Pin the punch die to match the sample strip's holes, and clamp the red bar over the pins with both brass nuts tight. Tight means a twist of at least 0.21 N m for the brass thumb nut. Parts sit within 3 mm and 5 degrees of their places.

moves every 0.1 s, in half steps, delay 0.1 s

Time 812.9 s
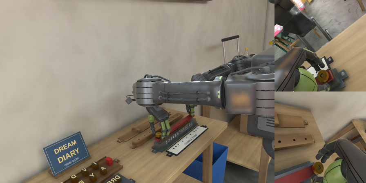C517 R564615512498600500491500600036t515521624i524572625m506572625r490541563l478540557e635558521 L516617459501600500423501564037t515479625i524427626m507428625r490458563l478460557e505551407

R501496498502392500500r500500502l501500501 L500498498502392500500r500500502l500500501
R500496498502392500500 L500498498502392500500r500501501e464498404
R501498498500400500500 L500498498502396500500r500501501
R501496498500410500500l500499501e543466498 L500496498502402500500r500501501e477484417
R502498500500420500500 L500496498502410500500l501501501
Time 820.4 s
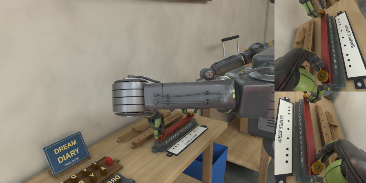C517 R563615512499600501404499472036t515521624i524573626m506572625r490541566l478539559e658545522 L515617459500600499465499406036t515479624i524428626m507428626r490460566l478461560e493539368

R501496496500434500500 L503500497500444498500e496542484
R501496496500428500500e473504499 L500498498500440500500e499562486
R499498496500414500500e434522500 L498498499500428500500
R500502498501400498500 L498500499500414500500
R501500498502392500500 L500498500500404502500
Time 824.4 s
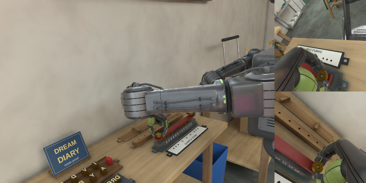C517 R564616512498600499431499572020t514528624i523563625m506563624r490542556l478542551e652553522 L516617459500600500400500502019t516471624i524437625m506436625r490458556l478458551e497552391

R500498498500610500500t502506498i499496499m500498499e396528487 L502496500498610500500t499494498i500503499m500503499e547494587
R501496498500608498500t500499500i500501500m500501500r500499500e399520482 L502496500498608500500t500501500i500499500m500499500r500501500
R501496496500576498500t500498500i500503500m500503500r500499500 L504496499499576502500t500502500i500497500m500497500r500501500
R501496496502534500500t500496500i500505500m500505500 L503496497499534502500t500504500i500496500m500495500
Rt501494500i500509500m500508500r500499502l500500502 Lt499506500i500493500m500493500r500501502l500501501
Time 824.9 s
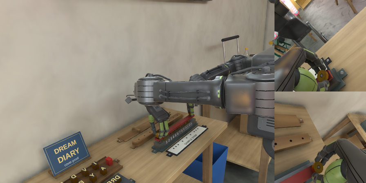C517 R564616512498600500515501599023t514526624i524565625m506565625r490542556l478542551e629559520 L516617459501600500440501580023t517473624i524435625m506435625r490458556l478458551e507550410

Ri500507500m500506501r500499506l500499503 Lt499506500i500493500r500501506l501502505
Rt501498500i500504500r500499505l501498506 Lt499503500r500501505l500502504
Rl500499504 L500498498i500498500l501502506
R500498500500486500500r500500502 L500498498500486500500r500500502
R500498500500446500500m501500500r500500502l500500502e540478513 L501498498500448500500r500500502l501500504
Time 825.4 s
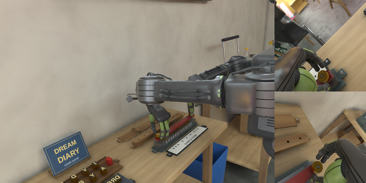C517 R564616512498600500519500598036t515521624i524572625m506572625r490541561l479540556e628559519 L516617459500600500443501582036t515479624i524428625m506428625r490460561l478461555e508550411

R500498498502410500500 L501498498500410500500r500500502l500500502e471508450
R501496496502394500500r500500502 L501498498502394500500r500500502
R501496496501392498500r500500502l500500502 L499498496502392500500r500500502l500500501e457504420
R501498498501392498500r500500502 L499500496502392500500r500500502
R501498498500396500500r500500502e580476498 L500498498502394500500e466496407
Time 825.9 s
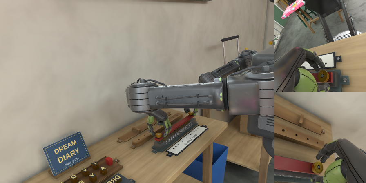C517 R564616512499600500446499584036t515521624i524572625m507572625r490541564l478540558e646552523 L516617459500600499402500521036t515479624i524428625m506428625r490460564l478461559e500551396

R500496498500404502500l501499501 L501496498501398498500r500500501
R500498500500414500500e531466499 L500498498501404498500e481486418
R502498500500426500500 L500498498502414500500
R500496500500436500500 L500498498502424500500
R500498500500442500500e497490503 L501498498502428500500e496454468
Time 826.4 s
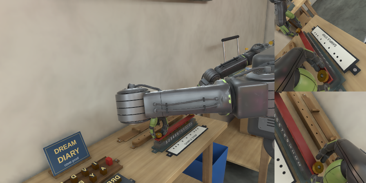C517 R564615512499600500401499515036t515521624i524572625m507572625r490541566l479539560e660545522 L516617459500600499423499436036t515479624i524428625m506428625r490460566l478461560e493548374

R500496500500446500500 L501498498502436500500
R502496500500450500500 L502496500502446500500
R501498498500452500500 L502498500500452500500
R501500496500448500500 L503498497500452498500e502470501
R501498496500442500500 L503498497500450498500e498508492
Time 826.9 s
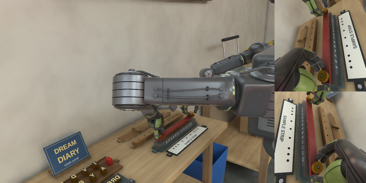C517 R564615512498600501404499472036t515521624i524572625m507572625r490541566l479539560e658545522 L515617459500600500465500406036t515479624i524428625m506428625r490460566l478461560e493536370

R501496496500440500500e466530502 L501498498500448500500e494544483
R499496496500434500500 L498498499500442500500e496562484
R501502498500416498500e434522500 L497500497500428500500
R500496500500400500500 L500496500500414500500
R500496498500392500500 L500496502500404502500
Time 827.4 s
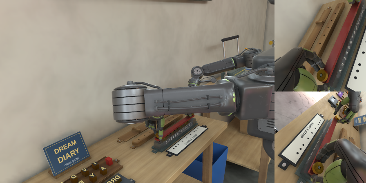C517 R564615512498600500442499419036t515521624i524572625m507572625r490541566l479539560e647551523 L515618459501600499522498403036t515479624i524428625m506428625r490460566l478461560e492545367

R501500498500392500500e393506484 L500500500500398500500
R502500500502392500500 L500498500500394500500
R502498500502392500500t500508500i500492500m500492500 L502496500500394502500t500492500i500507500m500508500
R503498497502392500500t500502500i500499500m500499500e415494472 L503498497499392502500t500489500i500511500m500511500
R504498499504392499500i500499500m500498500 L503500497498392500500t500498500i500503500m500502500e536512594
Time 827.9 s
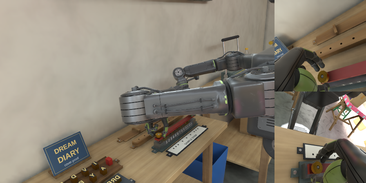C517 R563615512497600499537500407033t515523624i524571625m507571625r490541566l479539560e622553518 L515617459501600500592499460034t515477624i524429625m506429625r490460566l478461560e496554385

R502498500504392499500t500499500i500495500m500495500 L503500497498392499500t501495499i499500500m500500499r500500499l501500499e536494586
R502498500504404499500i500495500m500495500 L502498500498404500500t502490497i499500499m500501498r500500497l501500497
R500498500502444500500t500499500i500495500m500494500 L502496500498444500500t502484495i499505498m500505497
R502498500502494500500t500502500i500499500m500499500 L501498498498494500500r500500497
R500498498502550500500t500509498i500496499m499496498r500500499l500500499 L498498499500550500500t502486497i499506499m500506499r500500497l501500497
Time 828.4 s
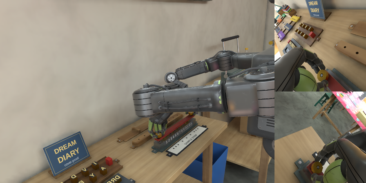C517 R564615512498600499593502464026t515524624i524565625m507564625r490541566l479539560e610550514 L516617459501600500592500540022t515471624i523434625m506435624r490460564l479461558e504557403

R500498498500590500500t501515497i499493498m499494497r500500497l500500497e526510512 L498498499500590500500t502487497e468464448
R501498498500606500500t501516496i499492498m499492497l501500497 L498496499500606500500r500500497
R502498500500608500500m500494498r500500497 L498498499500610500500t502486496r500499497l500500498e465466420
R502498500498608500500t503516496i499492498m500493498r500500497l501501497 L500498500500610500500l500500498
R502498500500608502500e587502526 L500498500500610500500e473470410
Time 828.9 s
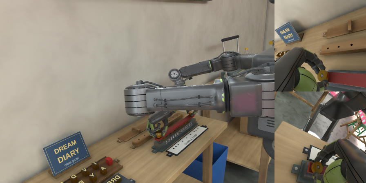C517 R563615512498600500546501411019t514528624i524563625m506561624r490540563l479539557e619552517 L515617459501600499596499471020t515471624i523435625m506437624r490460560l479461554e497550390

R501498498500610502500t504516496i499492498r500500497 L500498500502610500500t501485495r500499498l500499498
R501498498500608502500r500500497l500500498 L502498500502606500500
R504498499499608502500e598490511 L502498500502600500500e497466445
R504498499499602502500r499501497l500500498 L502498500502588500500t500485496r499499499l500499499
R503498497499586502500 L502498500502570500500
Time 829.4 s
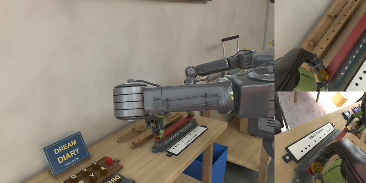C517 R563615512498600501450500413019t514528624i524563625m506561625r491540559l479540553e644552523 L515617459500600498530498405020t515470624i523435625m506437624r490458557l479460551e492543369

R503498497499570502500 L504498499502558500500
R503498495500562502500t504516495i498491497m500493497r500501499l500501499e535468499 L502498500500552500500
R503498495500556500500 L502498500500552502500
R503498495500552500500 L502498500500552502500e497534497
R503498495500550500500t505516495r500501499l500501499 L502498500500552500500e495562497
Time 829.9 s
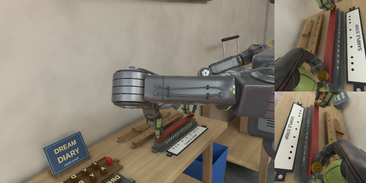C517 R563615513498600500407498463018t514528624i524563625m506561625r490542557l479541552e657546522 L515617459500600499474499403020t515470624i523435625m506437624r490458556l478459551e493536369

R503498495500550500500e512494499 L502498500500556500500e500576502
R502498493500554502500e512518499 L504498499500566500500e504574517
R502498493500560502500e511540495 L504498499500574500500
R502498493500570502500e503558495 L504498499500586500500
R502498493500584502500 L504498499498596500500
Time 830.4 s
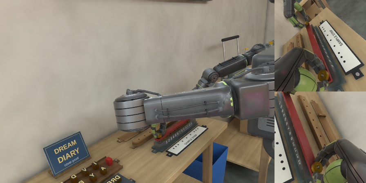C517 R564615512498600500401498511019t514528624i524563625m506561625r490542556l478542551e661547522 L515617459500600500427500432020t516470624i523435625m506437624r490458556l478459551e493552372

R502498493500596502500 L505498497498604500500
R500498494499602502500 L505498497498608500500
R500496494499606502500e412530502 L505498497498610500500e539494608
R500496494500608500500t504515496e396520497 L503498495498610500500t499487496i500506498m500504498r500499499l500499500
R499496496500610500500t502507499i499496499m500497499 L503498495496610501500t499494498i500503499m500502499
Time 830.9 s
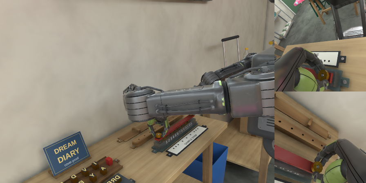C517 R564616512498600499445500583019t515529624i524563625m506561625r490542556l478542551e649558522 L515617459500600501402500519020t516470624i523435625m506437624r490458556l478459551e499554395

R499496494500608500500t499500500i500501500m500501500e395514483 L503498495497610503500t500501500i500499500m500499500r500501500l500501500e544488578
R499496494502580500500t500498500i500503500m500503500e420496487 L503496495497584503500t500502500i499497500m500498500r500501500l500501500
R499496496502536500500t501496500i500505500m500504500 L501496496498540500500t500504500i499495500m500495500
Rt502493500i500509500m500509500r500499502l500499502 L500498494498510500500t500507500i500494500m500493500r500501502l501500501
Rt501493500i500507500m500509500r500499504l500499503 Lt499506500i501496500m500494501r500501506l501501503
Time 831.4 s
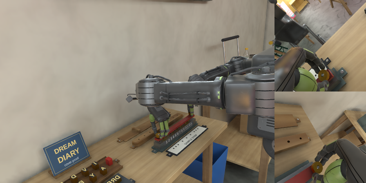C517 R564616513498600500517500599023t514526624i524565625m506564625r490542556l478542551e629560519 L516617460501600500442500582024t516472624i523432625m506435624r490458556l478459551e507551410

R501498496t500497500i500504500m500506500r500497505l501497504 L501498496m500496501r500501505l501502507
Rr500499506l501499505
R501498498500490498500t500501500 L501498498500490500500r500500502
R500498498502452500500t500501500r500501503l500500503 L501498498500450500500r500500502
R500496498502414500500r500500502 L500498498500412500500r500500502l501500502e472510455
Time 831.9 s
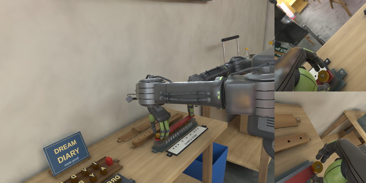C517 R564616512498600500515500599037t515520624i524573625m506572625r490540563l479539557e629560519 L516617459501600500441501581036t515479624i524428625m506428625r490459562l478461557e507552410

R501496498502396500500r500500502l500500502 L499498496500396500500r500500502
R501496498502392500500e596466511 L501496498502392500500r500500502
R501498498502392500500 L501498498502392500500r500500502
R500496498500394500500r500500501 L500498498502394500500e466498405
R500498498500402500500 L500498498502398500500r500500501
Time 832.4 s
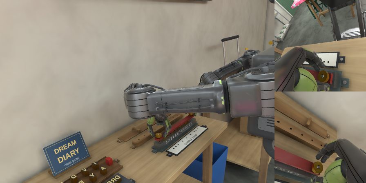C517 R564616512499600501432499573036t515521624i524573625m506572625r490540565l478539559e651553522 L516617459500600499400500503036t515479624i524428625m506428625r490459565l479461559e498554391

R500496500500412500500e534470498 L500496498502402500500
R502498500500424500500 L500498498502412500500
R500496500500434500500 L500496498502420500500e491470447
R500498500500438500500 L501498498502426500500
R500496500500440500500 L502498500502432500500e496456476
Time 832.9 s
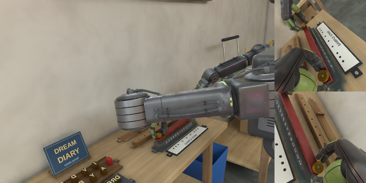C517 R564615512499600500400499505036t515521624i524573625m506572625r490540566l478540559e660546522 L515617459500600499433499426036t515479624i524428625m506428625r490460566l479461559e493550371

R502498500500442500500 L502498500502438500500
R501498498500442500500e476508504 L501496498502440500500e498478490
R501498496498436500500e486504501 L503498497500440498500e499514486
R499496496498430500500e480504501 L503498497500440498500e501542487
R499498496500422500500e445530502 L500500498500434500500
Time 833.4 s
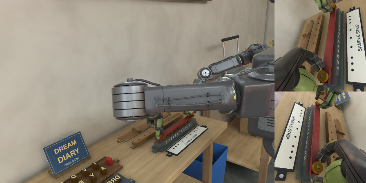C517 R564615512498600500412499452036t515521624i524573625m506572625r490540566l478540559e656546523 L516617459500600499485499401036t515479624i524428625m506428625r490460566l479461559e492544366

R499498496500406500500 L498498499500424500500
R501500498500396500500e410518496 L499496502500414500500
R501498498500392500500 L500498500500402502500
R501496498502392500500 L502496500500396502500
R501496498502392500500e397500476 L502496500500394500500e518526588
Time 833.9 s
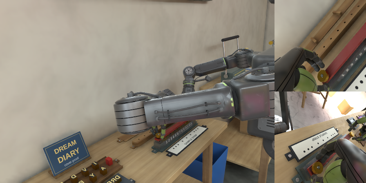C517 R563615512498600500470499405036t515521624i524573625m506572625r490540566l478540559e636551522 L515617459501600499548498412036t515479624i524428625m506428625r490460566l479461559e493554371

R502498500502392500500t500509500i500490500m500491500 L502498500500392500500t500491500i500508500m500509500e524516597
R502498500504392499500t500503500i500498500m500499500 L501498498499392502500t500489500i500510500m500511500e531514597
R502498500504392499500i500497500m500498500 L501500498498392500500t500495500i500505500m500504500e535494596
R502498500504392499500i500494500m500495500 L501498498498392500500t501496499m500500499e535478588
R502498501504408499500i500494500m500495500 L502496500498408500500t502491497i499501499m500502498r500500497l500500498
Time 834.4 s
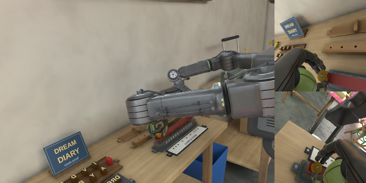C517 R563615512497600499572501430029t515525624i524568626m506569625r490540566l478540559e614550515 L515617459501600500600499501022t514472624i524435625m506436626r490460566l479461559e500557395

R502498500502448500500t500499500i500494500m500495500 L502498500498448500500t503484495i499504498m500506497l501500497e519502534
R502498500502500500500t500503500i499497499m500500499 L500498498500498500500r500500497
R500498498502556500500t501509498i499495498m500497498r500500498l500500499 L498498499500554500500t502487497i499505499m500506498r500500497l501499497
R500498498500592500500t501516496i499492497m500494497r500500497l501500497e524516513 L498498499500592500500t502486496i499506499m499507498
R500498498500606500500t501511497i499494498m500495498 L498498499500606500500r500500497l500500498e464464431
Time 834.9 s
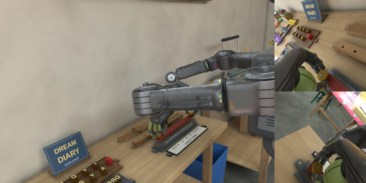C517 R564615512498600500586502450022t515526624i524563626m506564625r490540566l478540559e611550514 L516617459500600500597500526020t515471623i523435624m506436624r490460562l480461556e502555401

R500496498500608500500i499494498r500500497 L498498499500610500500t501485496r500500497l500500498
R500496498499608502500t501509498m499495499r500500497l500500498e577506526 L498498500498610500500i500505499l500500498e468466415
R500496498499608502500l500500498 L500498500500610500500
R500496498500608500500r500500497l500500498e596494521 L500498500500608500500r500499498l500499498
R500496498500606500500r500500497l500501498 L500498500500604500500e488474427
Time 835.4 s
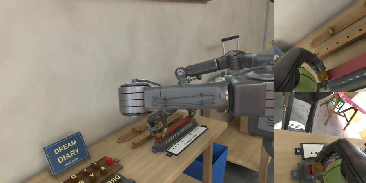C517 R563615512498600500505500400020t515528624i524562625m506563625r490540561l479540555e629552520 L515617459500600499575499434020t515471624i523436625m505437624r490460558l479461553e494547380

R500496500500606502500 L502498500500598498500
R500496500499600502500t502511497r500501497l500501498 L502498500501588498500t500485496r499499499l500499499
R502496500499584502500t502510498l500501498 L502498500504570499500e502462491
R502496500500568502500e545478499 L502498500502556500500
R501496498500560502500r499501499l500501499e528466497 L502498500500552500500m501505498r500498499l500499500e502478508
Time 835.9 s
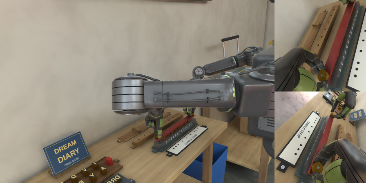C517 R563615512498600500428499431020t515528624i524562625m506563625r491541558l479541553e652549523 L515617459501600498507498400020t515471624i524436625m505437624r490458557l478459551e493538368

R500498500500556500500 L500498500500550502500e499518502
R502498500500552500500t502512497i498493498m500494497r499502499 L502498500502550501500e497550495
R502496500500550500500t502510498i499494499m500495498 L502498500500552500500
R501498498500550500500 L502498500500558500500
R501498498500554500500t502511497i499493498m500494498e510516500 L504498499500566500500e502526510
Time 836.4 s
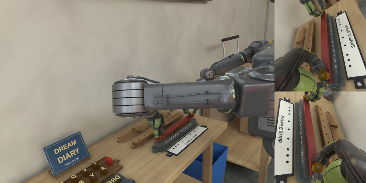C517 R563615512498600500402498481020t515528624i524562625m506563625r490543556l478542551e658541522 L515617459500600499456499410020t515471624i524435625m506437624r490457556l478458551e492542368

R501498498500558500500t502509498i498494498m500495498 L506498499500570500500t499484495i499507498m500506498
R503498497500568500500t503511497i498494498m500494498 L506498499498580500500
R504498499500580502500t503513496i498493497m500493497 L503498497498592500500
R502498500499594502500t503514496i499491497m500492497e471564499 L503498497498602500500
R502498500499604502500 L505498497498608500500
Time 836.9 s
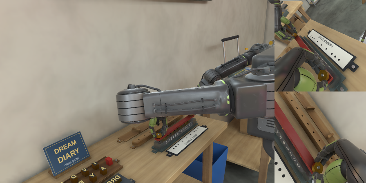C517 R564615512499600500405499530020t514528624i524562625m506564625r490543556l478542551e658547522 L515617459500600500413500451019t514470624i524436625m507437624r490457556l478458551e494550380

R504498499499610502500 L503498497498610500500e539504599
R503496497500610500500e398520497 L503498495500608500500
R501496498500610498500t501507499i499496499m500496499 L503498495499610502500t500492498i499503499m500503499
R501496498500610498500t499500500i499500500m499500500e395518483 L503498495499610502500t499500500i500499500m500500501
R503496495500584498500t500498500i500503500m500502500 L501496496499584502500t500502500i500498500m500498500
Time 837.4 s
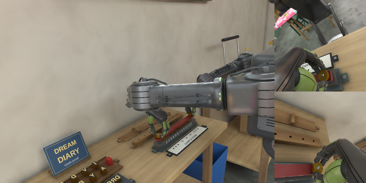C517 R564616513497600500480500598019t514528624i524561625m506563625r490543556l478542551e638558521 L516617459501600501416501555019t513471624i524436625m507437624r490457556l478458551e504551404

R503496495500542498500t501496500i500505500m500504500e458502490 L501496496499542502500t500504500i500496500m500495500
Rt501493500i500510500m501508500r500499502l500499501 Lt501507500i500494500m500492500r500501502l500501501
R501498496500502498500t501495500i499510500r501497503l501498505 L499498496m500493500r500504504l501502505
Rt500498500i499506500r500498506l500499503 Lt501504500r500501505l500501503
Ri500501500r500499504l501499506 Lm500498500r500503505l501502505
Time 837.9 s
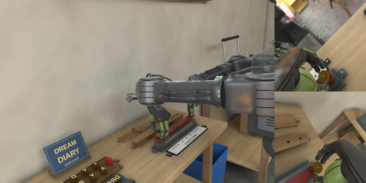C517 R564615512497600500518500598032t515522624i524569625m506569625r490542557l478541552e628559519 L516617459501600500443500582031t514476624i524430625m507431625r490457557l478459552e507550410

Ri500499500l500499504 Lt501500500r500500506l501501504
R502498500500492500500r500500502 L501498498500494500500
R502498500502456500500r500500502 L501498498500458500500e490502484
R500498500502416500500r500500502l501500501 L501498498500420500500l500500501
R501498498502396500500r500500502l501500501 L501498496500402500500r500500501l500500501
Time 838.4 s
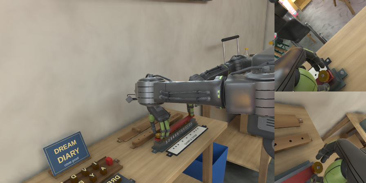C517 R564616512498600500512500599036t515522624i524573625m506572625r490540562l478539558e631558520 L516617459500600500439501579035t515479624i524428625m507428625r490460565l479461558e507551409

R501496496502392500500r500500502e596470511 L501498496502398500500e459506428
R501496496502392500500r500500502 L500498498502398500500
R501496498500394500500 L500496498502398500500e465498412
R501498498500402500500 L501498498502404500500
R500498498500410500500e536466497 L500498498502408500500e478488419
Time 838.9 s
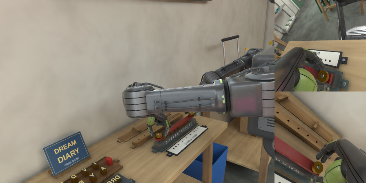C517 R564616512499600500420499560036t515522624i524573625m506573625r490540565l479539559e655551522 L516617459500600499400500491035t515479624i524428625m507428625r490460566l479461559e497552389

R500498500500422500500 L500498498501416498500
R500494502500434500500 L500496498502424500500
R500496500500440500500 L501498498502428500500e493470454
R500498498500440500500 L502498500502432500500
R500498500500442500500e491502504 L500498498502438500500e498452484
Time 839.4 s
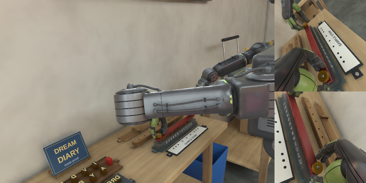C517 R564615512499600500400499495036t515522624i524573625m506573625r490540566l479539559e660544522 L516617459500600499434499425035t515479624i524428625m507428625r490460566l479461559e493547371

R500498498500442500500e486526501 L501498498502442500500
R501498496500440500500 L502496500500444500500
R503500495500436500500 L504498499500448498500e501488496
R501496498500436500500 L504496499500448498500e496530484
R501498496500422498500 L501502496500438498500e494558485
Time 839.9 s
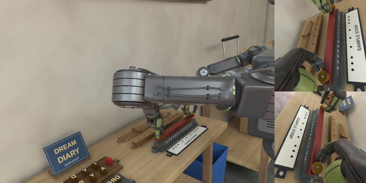C517 R563615512498600501417499444036t515522624i524573625m506573625r490540566l479539559e655549523 L516617459500600499482499402035t515479624i524428625m507428625r490460566l479461559e493536369

R498496499500404500500 L496498499500426500500
R500500498500394500500 L496500499500418502500
R501500498500392500500 L500496502500412502500
R503498497502392500500e396502481 L502496500500404502500e508526564
R504498499502392500500t500503500i500496500m500496500 L502496500500400500500t500497500i500502500m500503500
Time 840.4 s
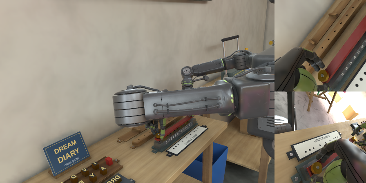C517 R563615512498600499490499401036t515522624i524572625m506573625r490540566l479539559e633553521 L515617459501600499549499413035t515479624i524428625m507428625r490460566l479461559e493549371

R502496500502392500500t500511500i500488500m500488500 L502496500500398500500t500489500i500510500m500511500e520524588
R502498500504392499500t500506500i500493500m500494500 L501498498500398500500
R502498500504392499500t501506499i500498499m500498499e438484474 L501500498498398500500t500499500i500499500m499500500e533524589
R502498500504394499500t501510497i499498498m500499498r500500497l500500498 L501500498498400500500t501496499i499498500m499499499r500500499l500500499e535516584
R502498500504426499500t501516495i499495498m500496497 L502500500498430500500t503489497i499501499m500502498r500500497l501500497
